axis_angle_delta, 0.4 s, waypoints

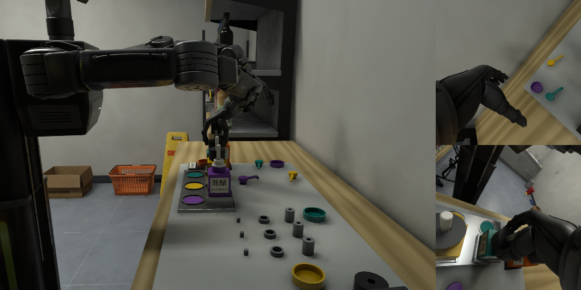R 477 -9 992, 0 0 -100, -79 62 0, 45, tips 13 11 104, 20 68 105, 6 68 106, -8 34 56, -18 33 50. L 662 131 1092, 1 0 -100, -92 40 -1, 81, tips 13 10 103, 18 -89 104, 3 -90 105, -11 -90 102, -24 -88 86. Base. Camera 275 -942 1217, 21 95 -24, 98 -22 0

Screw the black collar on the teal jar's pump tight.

right rotation: -0.01 0.01 -1.00 4.3; gripper: 2.6; thumb: 0.1 2.3 -0.4; index: -0.1 -1.2 -0.1; middle: 0.0 -1.3 -0.3; ring: 0.0 0.0 -0.3; little: 0.0 0.0 -0.2
left position: 0.0 0.0 0.0; rotation: 0.99 0.09 0.14 0.1
base: -0.1 0.0 0.0
